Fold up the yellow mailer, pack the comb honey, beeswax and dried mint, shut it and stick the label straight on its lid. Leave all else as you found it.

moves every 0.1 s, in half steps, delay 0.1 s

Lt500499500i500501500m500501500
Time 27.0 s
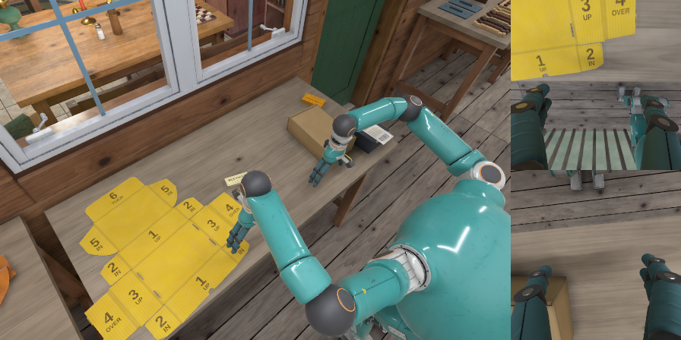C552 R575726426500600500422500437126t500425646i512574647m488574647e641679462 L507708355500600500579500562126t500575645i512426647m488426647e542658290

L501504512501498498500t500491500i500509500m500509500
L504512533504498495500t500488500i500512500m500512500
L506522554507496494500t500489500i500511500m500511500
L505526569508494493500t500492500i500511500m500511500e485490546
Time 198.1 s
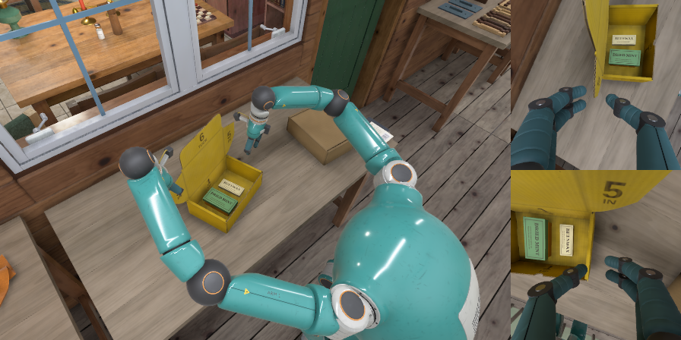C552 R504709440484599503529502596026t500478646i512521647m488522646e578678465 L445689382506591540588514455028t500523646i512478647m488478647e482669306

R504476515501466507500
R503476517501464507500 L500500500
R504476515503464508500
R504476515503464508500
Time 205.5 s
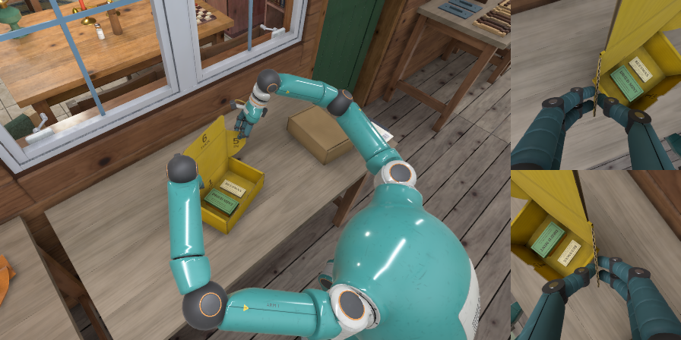C552 R495701446462592493490504599000t500494645i512508647m488509647e582680468 L459701385488592537592497538000t500508645i512493646m488492646e482671294

R502506477489534504500 L520504509509466491500
R501508478490536507500 L520506509510464493500e504490491
R501508478489536506500 L520506509510464493500
R499508478489534506500 L520506509510466493500
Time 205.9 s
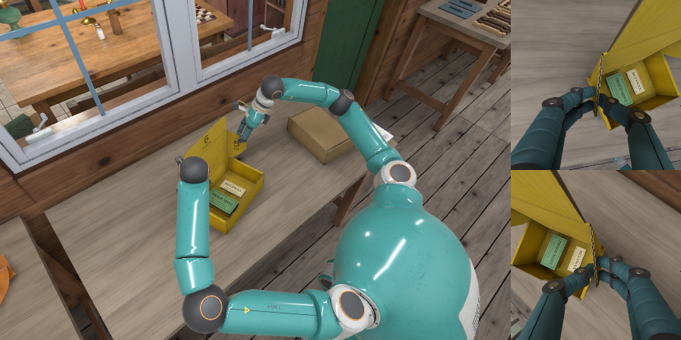C552 R495702441458591497516511598000t500493646i512508647m488509646e583680469 L463702386483590539579489560000t500508645i512493646m488492646e482670292

R499508478490534507500 L519506511511466494500
R501510478490534507500 L519508511511466494500
R501510478490534507500e504498502 L520508509511466494500
R503512479491530509500e509498504 L521510508512470497500m500507497
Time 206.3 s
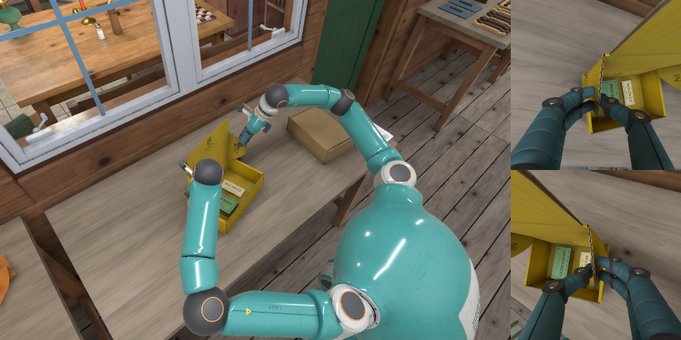C552 R496703437453588501540519590000t500493646i512508646m488509646e584680469 L467703388477588541560480577000t500508646i512493646m488492646e482669292

R512522479496520518500 L524518500517482506500
R523532480503510526500 L528530491522492515500
R528538478507500532500i500494499m500492497 L530534483523498522500
R530542479509496533500 L531540481524504524500
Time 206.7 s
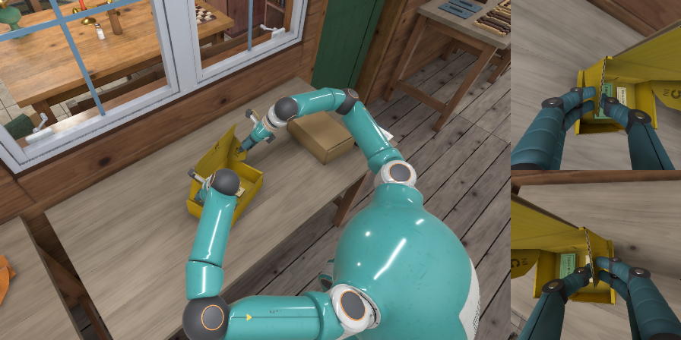C552 R499707433440580508547527584000t500493646i512508646m488509646e592683473 L472707387465579550552472581000t500509646i512493646m488492646e483671284

R530546483507490532500 L527544484525510523500
R526546486508486530500 L526544483523514522500
R522540491509482522500 L520536485515518520500
R518530495512478512500 L512526488506520516500
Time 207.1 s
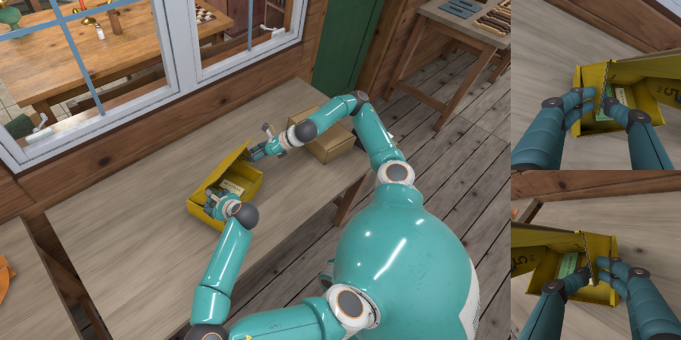C552 R505715430423563508534530589000t500493646i512508647m488509647e604689477 L478715384457562565563469571000t500509646i512493646m488492646e484677272

R511518501512480503500 L502514490497518512500
R505508504508486497500 L496506494492514507500
R501504503504492495500
L497500501t500491495i500505499m500506498
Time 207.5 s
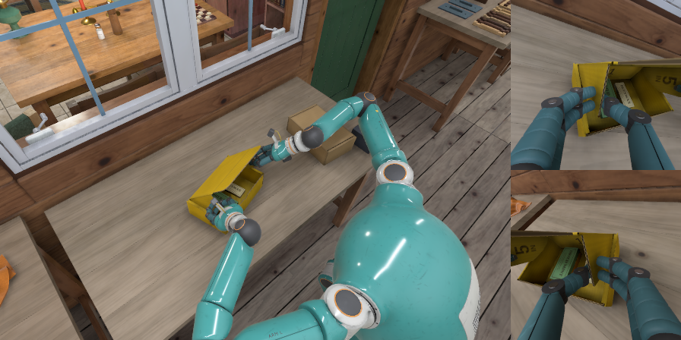C552 R507717430420560504523524594000t500492646i512508647m488509647e609689478 L478717382459560569572475564000t500509646i512493646m488492646e485678269

L499500502498502499500
hold
hold
Lt500493496i500504499m500505498
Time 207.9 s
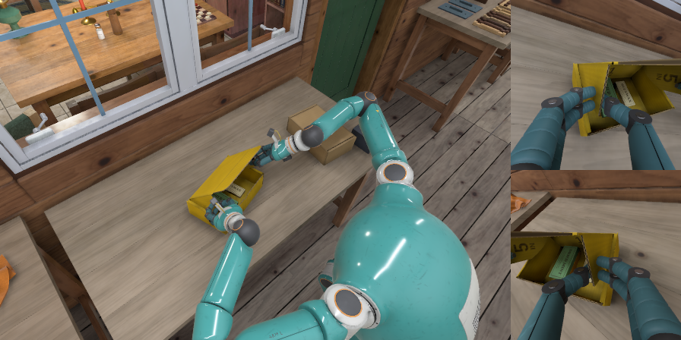C552 R507717430421561504523524594000t500492646i512508647m488509647e609689478 L478717382460560569573476564000t500509646i512493646m488492646e485678269

L497500501t500497499i500501500m500502500
L497500501497502501500t500501500i500499500m500499500
Lt500502500i500498500m500498500
L500498500t500503500i500497500m500496500
L503496495t500504500i500496500m500495500
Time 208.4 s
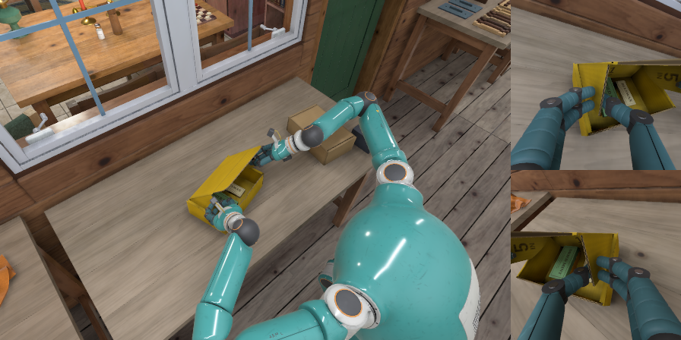C552 R507717430421561504523524594000t500492646i512508647m488509647e609689478 L478717381460561569574477564004t500512646i512490646m488490647e485678269

L508484482500502500500t500511500i500486500m500487500
L515470467500500500500t500518499i500478500m500479499
L516462457499494497500t500524500i500474501m500475500
L513462453499488493500t500521499i500479500m500479500
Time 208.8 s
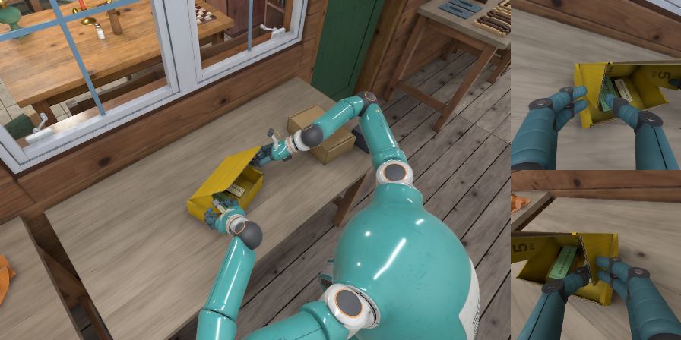C552 R507717430421561504523524594000t500492646i512508647m488509647e608689478 L481712375459561568573476565040t500528646i512471647m488472646e489676262

L502466454500480487500t500514500i500488500
L493470455501474483500
L488470455502470481500
L489472453500470480500
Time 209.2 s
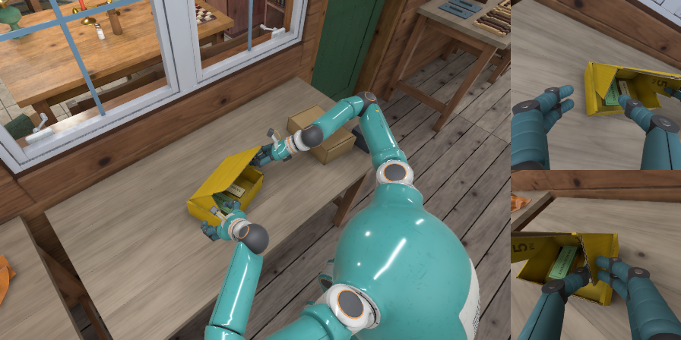C552 R507717430421561504523524594000t500492646i512508647m488509647e608689478 L480705365455565561557468576065t500542646i512460647m488460647e493673256

Rt500511495i500495499 L489470457500470480500
L491468467502470481500
L493462490502470481500e495478524
L498458514500470482500
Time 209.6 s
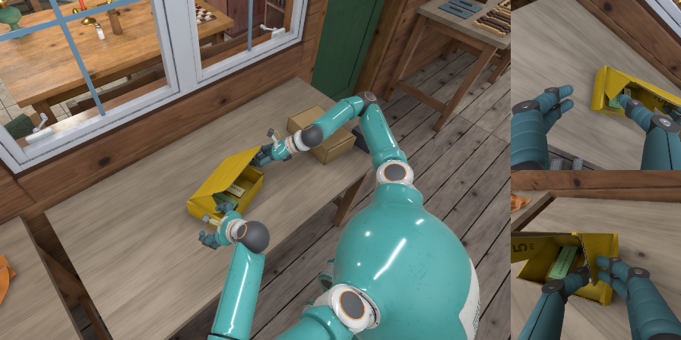C552 R507717430421561504523524594000t500492646i512508647m488509647e608689478 L478698358453572551533460586066t500542646i512460647m488459646e495670256

R499502502 L499452530500470482500
L501452536500468480500
L501452536502470481500
L499452535501470483500
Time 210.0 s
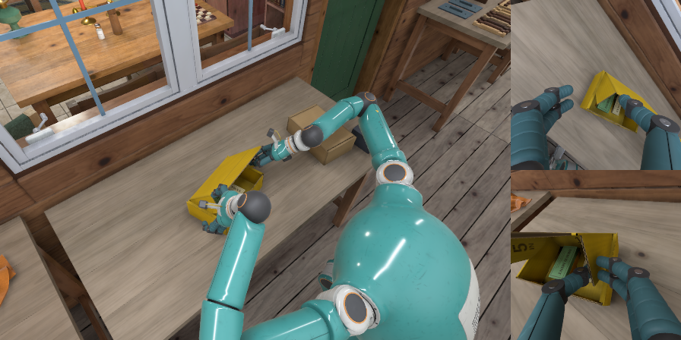C552 R507717430421561504523524594000t500492646i512508647m488509647e608689478 L479688365453578541507457590066t500542646i512460647m488459646e490663271

L497452534501470483500
L498452537501470483500e502460567
L499456539502470481500
L497464545502470481500
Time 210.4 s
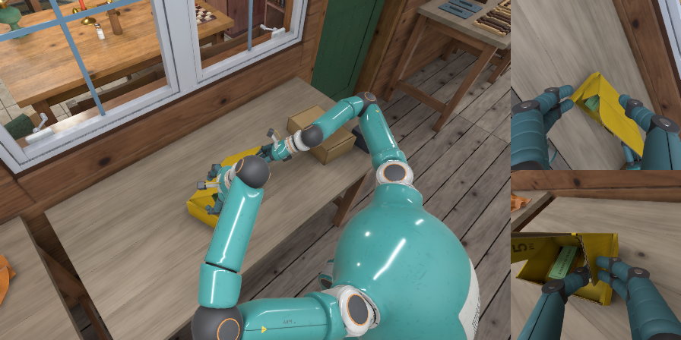C552 R507717430421561504523524594000t500492646i512508647m488509647e608689478 L479677372457584531481457588066t500542646i512460647m488459646e489656286

L493482557501470483500
L494498570501470483500
L493504576501470483500
L490506577501470483500
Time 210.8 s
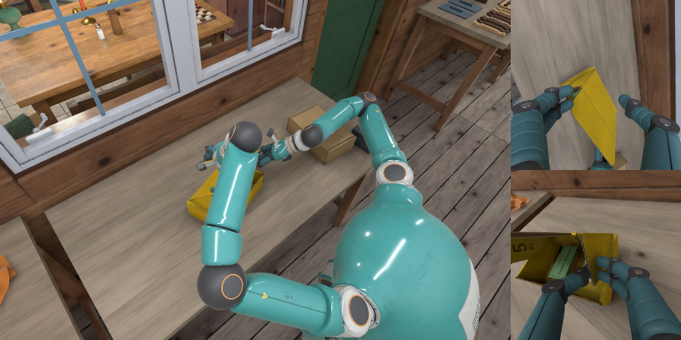C552 R507717430421561504523524594000t500492646i512508647m488509647e608689478 L478676386463590522455462581066t500542646i512460647m488459646e491652305

L490506577501470483500
L492506578501470483500
L507508579503470484500
L524510580503470484500
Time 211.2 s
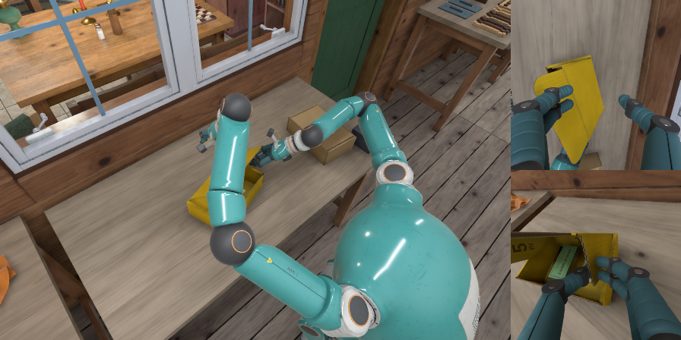C552 R507717430421561504523524594000t500492646i512508647m488509647e608689478 L478677403472595516433469568066t500542646i512460647m488459646e496652326

L545510579503472484500
L557512577502474486500
L552512564501478487500
L538510546502484490500
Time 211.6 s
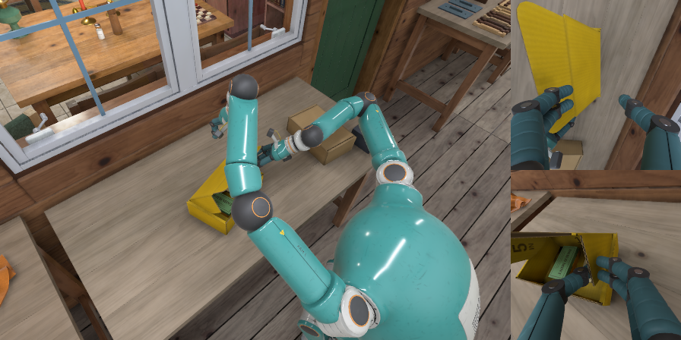C552 R507717430421561504523524594000t500492646i512508647m488509647e608689478 L489680419480597511418477553066t500542646i512460647m488459646e507653344

L518504522
hold
Rt500512494i500496499
hold
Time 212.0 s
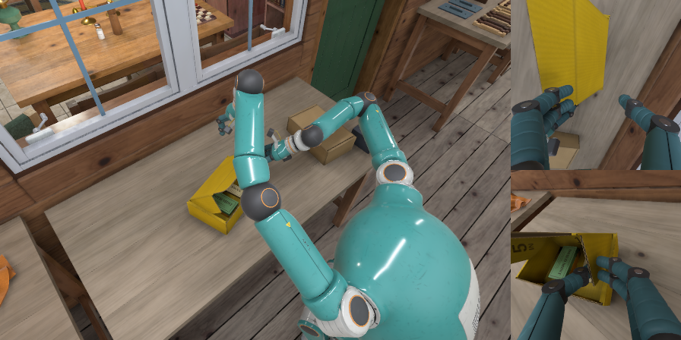C552 R507717430421561504523524594000t500492646i512508647m488509647e608689478 L491680421482598512416478550066t500542646i512460647m488459646e509654347

Rt500509496i500497499m500494498
Rt500503499i500499500m500498500
R499502502499498497500t500499500i500501500m500501500
R499500502t500498500i500502500m500502500
R497498501499498497500t500497500i500503500m500504500
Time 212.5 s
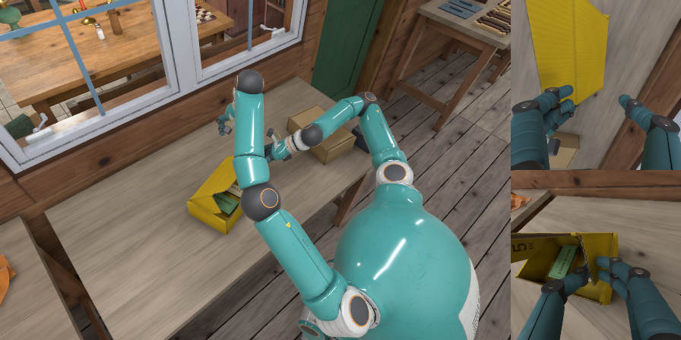C552 R507717430421562503522524594003t500490647i512509647m488510647e609689478 L491680421482598512416478550066t500542646i512460647m488459646e509654347

R497496501500498496500t500496500i500505500m500505500
Rt500488499i500512500m500512500
R502494501499500497500t500489499m500509500
R507490503i500508500e511488501
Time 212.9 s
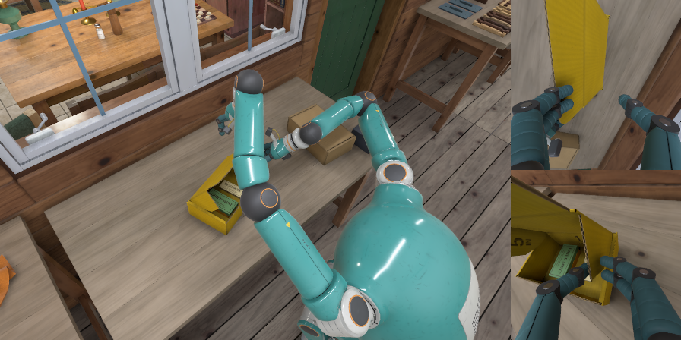C552 R507717430423564502522524595021t500481646i512518647m488519647e608689478 L491680421482598512416478550066t500542646i512460647m488459646e509654347

R521478503499500497500i500503500e521476499
R533468500
R533468500499500497500
R524474500
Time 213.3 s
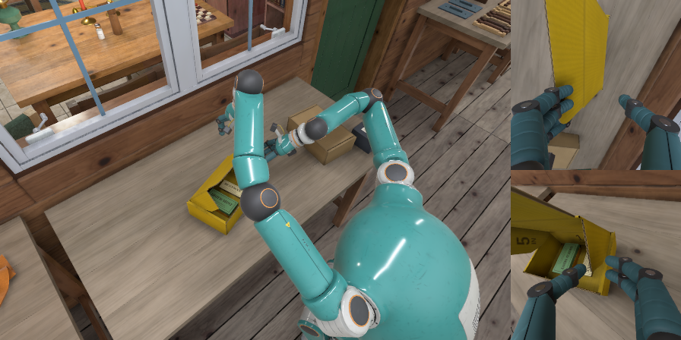C552 R513711430424565502522524594027t500477646i512521647m488521647e614684477 L491680421482598512416478550065t500542646i512460647m488459646e509654347

R513488501
R504496500
hold
hold
R503502495496496500500t500505500i500495500m500495500
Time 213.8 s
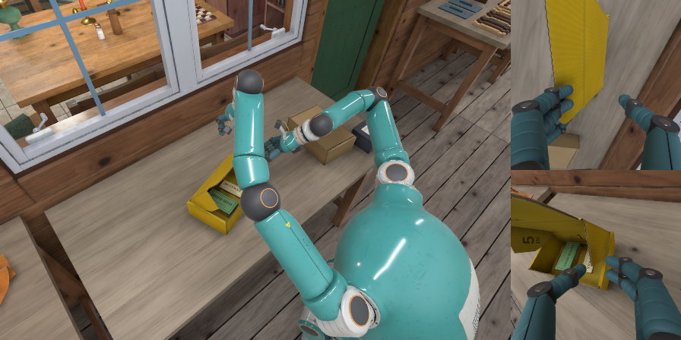C552 R514709430424565501523524594027t500477646i512521647m488521647e615683477 L491680421482598512416478550066t500542646i512460647m488459646e509654347

R507506490490492502500t500506500i500494500m500494500
R514512484483490503500i500494500m500494500
R516516479479488503500t500506500i500494500m500494500
R517518477479486503500t500506500i500494500m500494500
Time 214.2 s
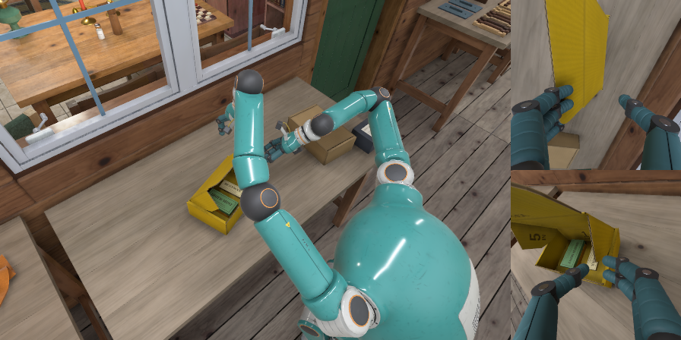C552 R516711427423564491516533593016t500483646i512516647m488516647e621683478 L491680421482598512416478550066t500542646i512460647m488459646e509654347

R517516477479484503500t500506500i500494500m500494500 Lm500499500
R518516475477484502500t500506500i500494500m500494500
R516516476479486503500t500506500i500494500m500494500
R507518481483488503500t500506499i500494499m500494499
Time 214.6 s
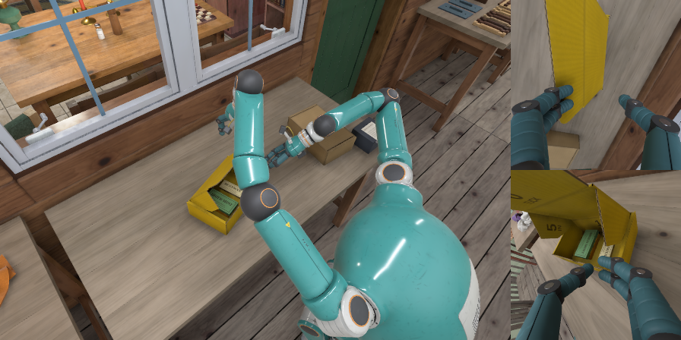C552 R520714422424559472505548588002t500490646i512509647m488509647e629684477 L491680421482598512416478550066t500542646i512460647m488459646e509654347

R494520484486490502500t500508496i500493497m500493497
R478522494t500518491i500485493m500485493
R466524502t500526483i500479488m500479488
R467524509t500520488i500483491m500483491
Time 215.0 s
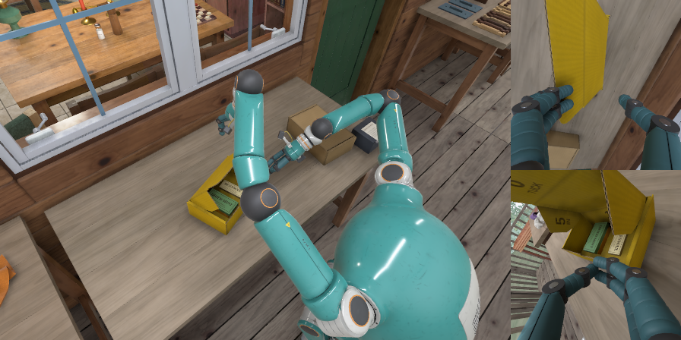C552 R517719419425555464500555584000t500497643i512503645m488503645e625688478 L491680421482598512416478550066t500542646i512460647m488459646e509654347

R473522511t500512493i500489495m500489495 Lm500499501
R479516512t500505497i500495498m500495498
R486512511t500499500i500500501m500500501
Rt500497501i500502501m500502501 Lm500499500
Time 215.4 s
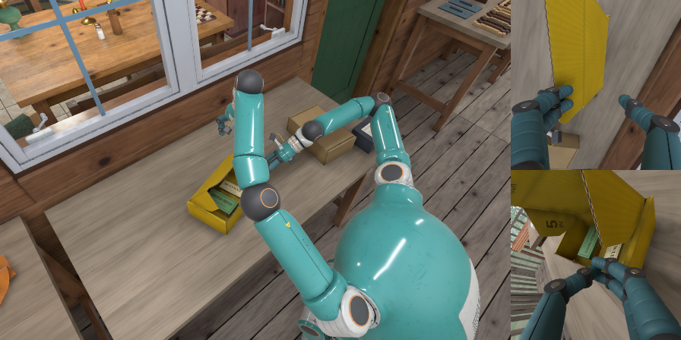C552 R512723421425555464500555584000t500498643i512503645m488503645e621691479 L491680421482598512416478550066t500542646i512460647m488459647e509654347

hold
R500500500t500499500
hold
hold
R497506501 Lm500500499
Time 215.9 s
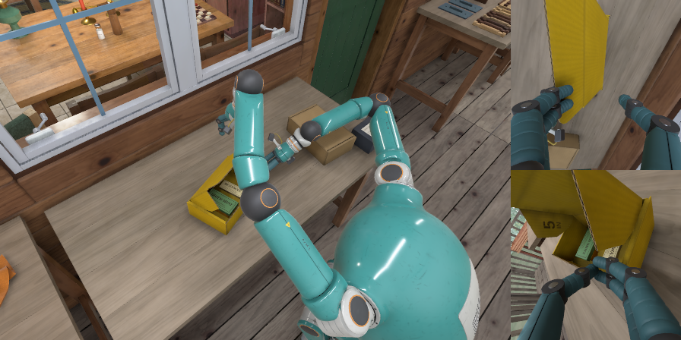C552 R511723422425555464500555584000t500495644i512504646m488504646e621691479 L491680421482598512416478550066t500542646i512460647m488459647e509654347

R497514501
R496518503
R496520503i500500499
R495522502498500499500t500501500m500502500
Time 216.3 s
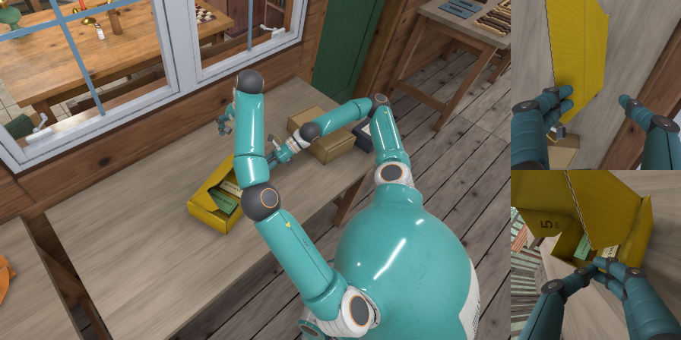C552 R511725423424555464500555584000t500494644i512504646m488500645e621692479 L491680421482598512416478550065t500542646i512460647m488459646e509654347

R496522500t500501500i500499500
R497520501
Ri500499500m500506502 Lm500499501
hold
Rt500501499
Ri500499500m500507502 L499502502t500504500i500495500m500495500
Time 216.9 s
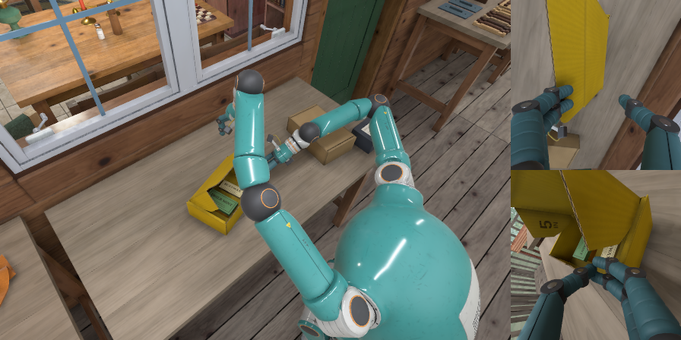C552 R510725423424555464500555584000t500493645i512503646m488498644e621692479 L491680421482598512416478550066t500542646i512460647m488459647e509654347

R498520499 L506510496498500499500
L514518489498502499500i500496500m500494500
R498520499 L524530482498502499500
Rm500508503 L530540479498502499500m500496500
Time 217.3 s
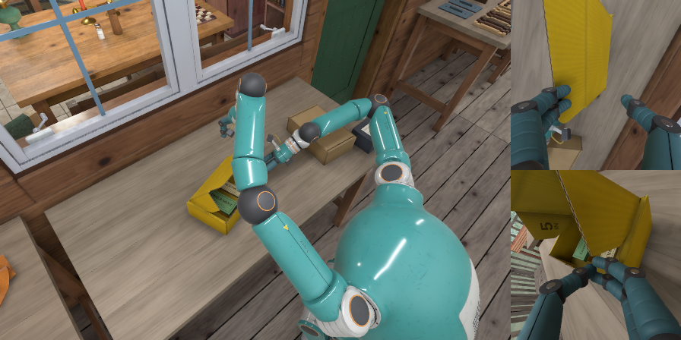C552 R510726423424555464500555584000t500492644i512503646m488498643e621692479 L495684419482598511417479551073t500546646i512455647m488455647e505654343

Rt500501500 L529548480
L523554484m500497499e475510473
Rt500500499 L512558493
Rm500509503 L501562498498500499500
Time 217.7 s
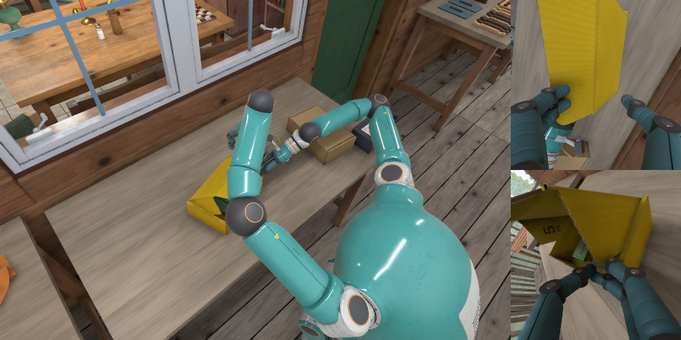C552 R510726423425555464500554584000t500492644i512504646m488498643e621693479 L500694415482598511417479552073t500546646i512455646m488455646e500657338

Ri500499499 L489560504494500493500
L482552509491500487500
L479542512488500479500
Rm500510503 L479534512485500475500m500501501
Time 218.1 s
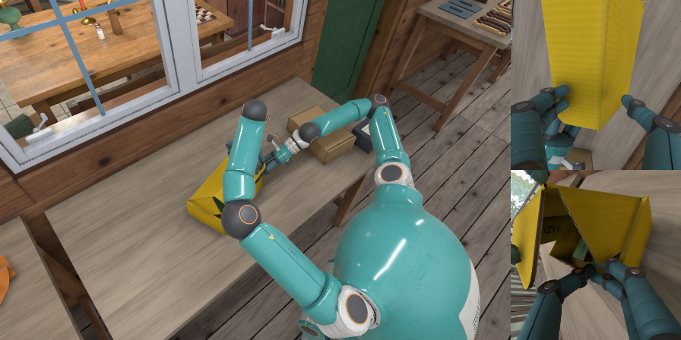C552 R510726423425555464499555584000t500491644i512504646m488498643e620693479 L498704416492600505415491553076t500546646i512453646m488452646e498663341

L481526511486500478500i500502501m500502501
L487520509490500484500m500503501
Rt500500499 L491512505495500491500i500504501m500504500
Rt500499500
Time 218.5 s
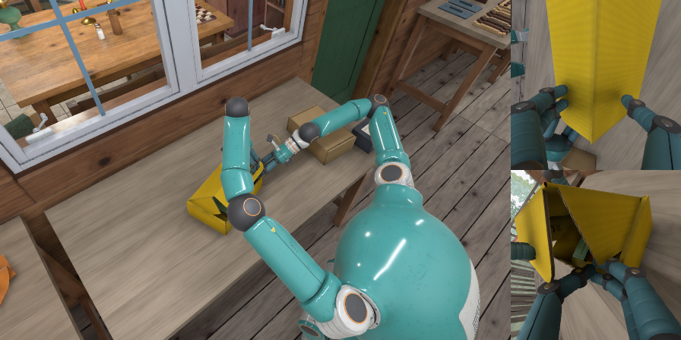C552 R510726423425555464499555584000t500491643i512503646m488498643e620693479 L496707417506600496415507553076t500546646i512453647m488452647e501668348

Rm500511504 Li500505500m500505500
hold
L494506504501500503500t500498500i500501500m500501500
L496510503505500509500t500490500i500499500
L497514501510500516500m500499500
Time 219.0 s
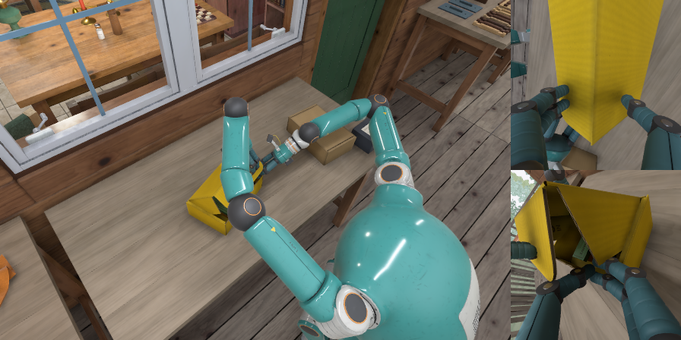C552 R510726423424555464499555584000t500490643i512503646m488497643e620693479 L496708417505600496415506553075t500545646i512454647m488453646e500667347

L500514500511500519500t500489500
L500516500511500519500t500488499
Rm500512504 L500516500511500519500t500495499i500506500m500506500
L502518501511500519500m500507500
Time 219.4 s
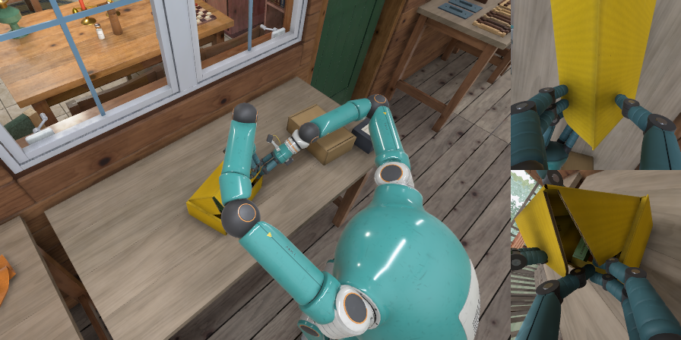C552 R510726423425555464499555584000t500490643i512504646m488497643e620693479 L497710417492600505416491553066t500535646i512452646m488452646e496666341

L500516500508500515500
L496514503506500511500t500496499i500502500m500502500
L496512505505500509500
L496512505505500509500
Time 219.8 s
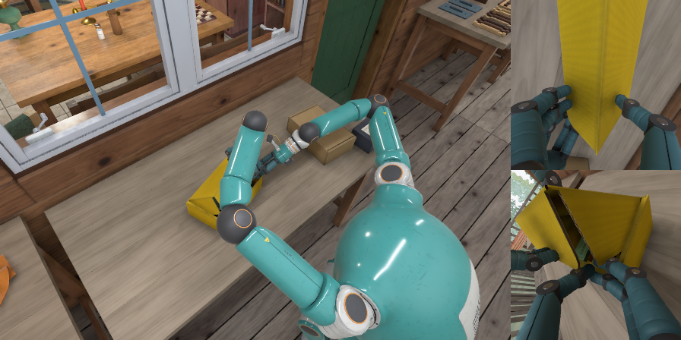C552 R510726423425555464499554584000t500490643i512504646m488497642e620693479 L497711417482598511417479552061t500535645i512457646m488457646e495665338

Rt500499500 L494510504505500509500
L494510504505500509500
L494510504505500509500t500494500i500504501m500504501
L494510504505500509500
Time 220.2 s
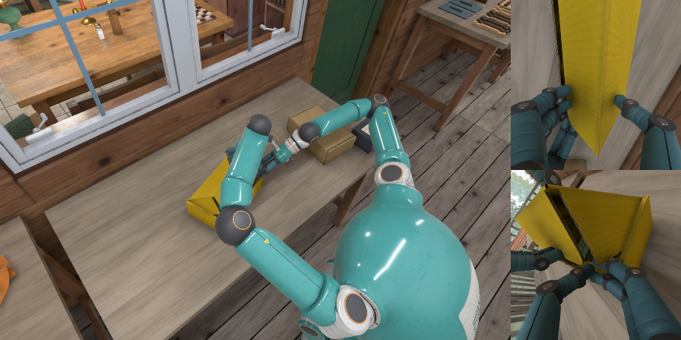C552 R510726423425555464499554584000t500490643i512504646m488497642e620693479 L496712417476596515419471551060t500534645i512457646m488457646e495664336

L493510506505500509500
L493510506505500509500
L494508504506500507500
L494508504504500506500
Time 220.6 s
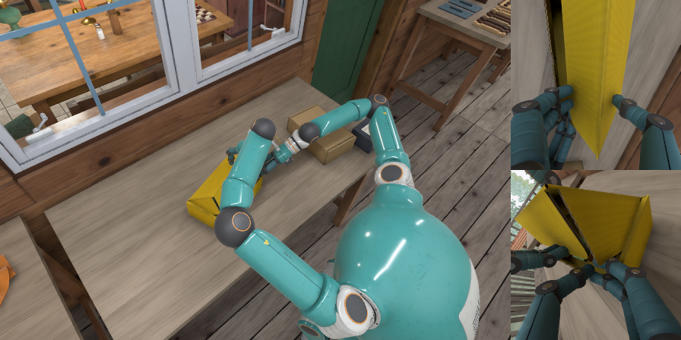C552 R510726423425555464499554584000t500490643i512504646m488497642e620693479 L496712418469593519421464549054t500531645i512460647m488460647e494664335

L494508504503500508500t500495500i500504500m500504500
L493506506505500509500
L493506506506500507500
L491506505504500506500
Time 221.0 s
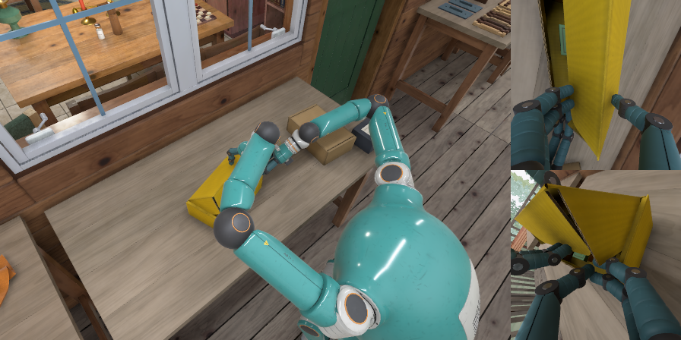C552 R510726423424555464499555584000t500490643i512504646m488497642e620693479 L495712418465591522423458548051t500529645i512461647m488461647e494663334

L494506504t500495499i500505499m500505499
L494506504501500503500
hold
hold
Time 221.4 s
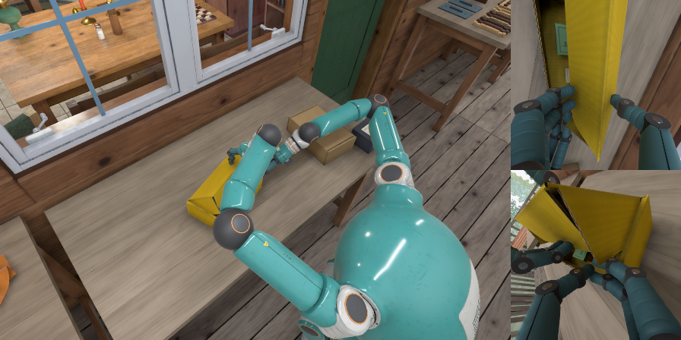C552 R510726423424555464499555584000t500490643i512504646m488497642e620693479 L495712418462590524424455547048t500528645i512463646m488463646e494663334

L496504503
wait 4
R503510499498500499500 L490498507494500493500
R509500500 L487492509491500487500
R522498519
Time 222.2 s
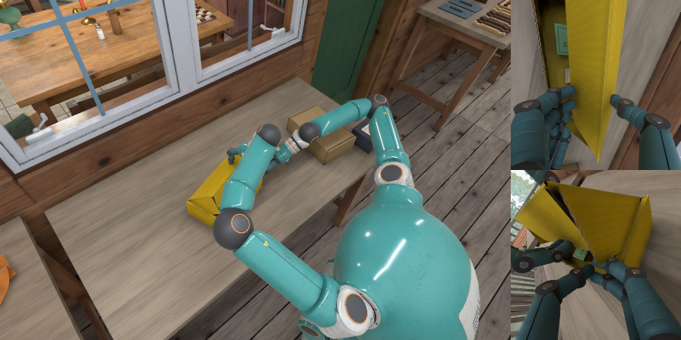C552 R510725422425555464499555584000t500490643i512503646m488499643e621692479 L494711419465591522423459548047t500528645i512463646m488463646e494663335

R537496544t500505498i500496498m500505501
R544494556t500517491i500487493m500492495 L501508498502500505500
R542492557t500527483i500480488m500480488 L504512497507500510500
R536488561t500522486i500482490m500483491 L507518494510500516500
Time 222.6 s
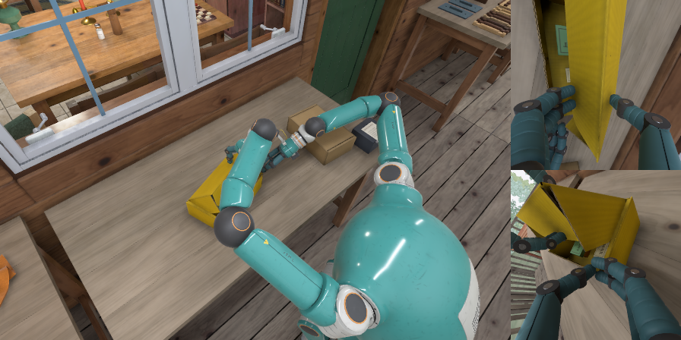C552 R518724431425555464500555584000t500495641i512500644m488503643e635686476 L494712419465591522423459548047t500527645i512463646m488463646e494663334

R531486565t500490505i500505503m500507504 L510524493510500520500
R529484571 L512526493512500521500
R527484566t500489505m500507504 L510524493513500519500e499494493
R517490539m500503502 L507522494511500519500
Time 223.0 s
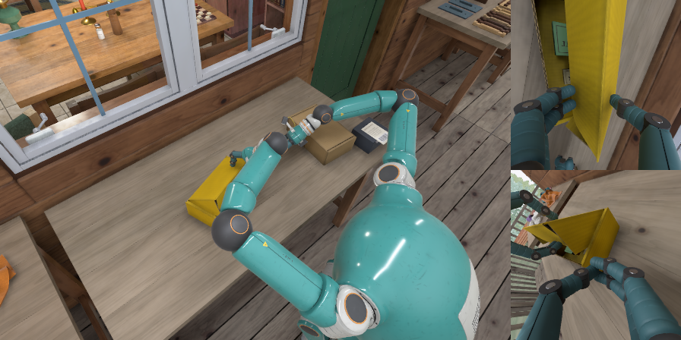C552 R525721446424555464500555584000t500491643i512503646m488507646e644679472 L496716417453583529429444544047t500528645i512463646m488463646e493662332

Rm500500501 L506520496509500518500
Rt500495500m500501500 L506522496509500518500
Rt500508495i500491496m500492496 L506522496508500515500
Rt500500501i500501500m500497499 L503514499505500509500
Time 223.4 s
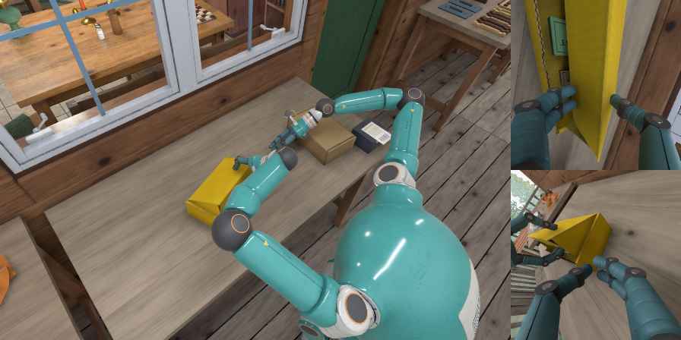C552 R527720449425555464500555584004t500485645i512504647m488508647e645678472 L498720416443574536437432539047t500528645i512463646m488464646e493663333

Rt500500501i500501500m500498500
Rt500498503i500504502
Rt500501501m500500501
Rt500503500
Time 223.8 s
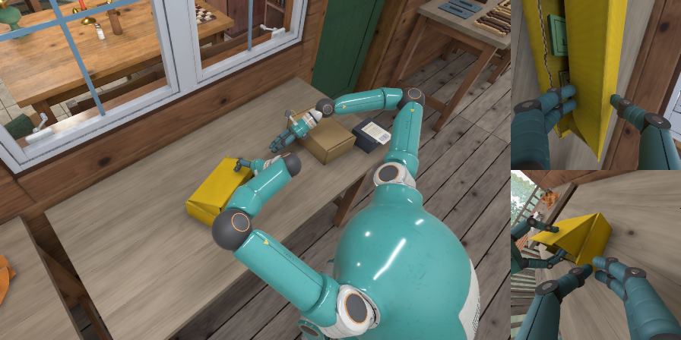C552 R527720449425555464500555584000t500488645i512504647m488505647e645678472 L498721416441572537439430538048t500528645i512463646m488464646e493663333

Rt500504500 L500504500498500499500
Rt500504500 L503506499497500496500
Rt500504500 L506510496495500491500
Rt500504498i500496498m500496498 L507512494493500488500
Rt500516491i500487493m500486493 L506510496491500487500
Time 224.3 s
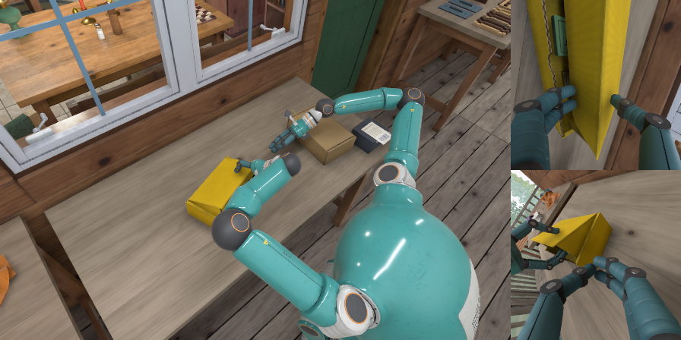C552 R527720449425555464500555584000t500493645i512505647m488505647e645678472 L499722415444575535436434540048t500529645i512463646m488464646e493664333

Rt500525484i500479488m500478488 L506508496490500484500
Rt500525484i500479488m500479488 L506508496489500481500
Rt500517489i500486492m500486492 L506506496489500481500i500501500
Rt500510494i500491496m500492496 L505506498489500481500
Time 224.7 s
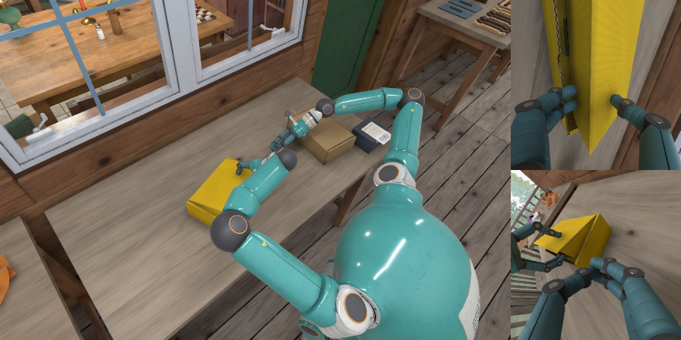C552 R527720449425555464500555584000t500498642i512500645m488500645e645678472 L501723414453584529429445544046t500529645i512465646m488465646e492665333

Rt500503497i500496498m500497498 L504506497488500479500
Rt500497501i500501501m500502501 L503506499486500478500t500496500
Rt500496501i500503501m500503501 L501504498485500475500t500497500
L501504498483500474500m500501500
